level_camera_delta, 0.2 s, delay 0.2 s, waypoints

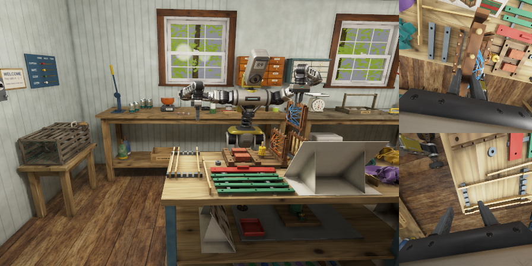R -9 312 1425, -1 100 0, 4 0 -100, 56. L 617 200 1357, 0 100 0, -100 0 -5, 19. Base. Camera 1403, 0 28 96, 100 -1 0

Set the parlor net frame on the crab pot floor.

R500500500500500500500 L436495495500500500481 B500500500
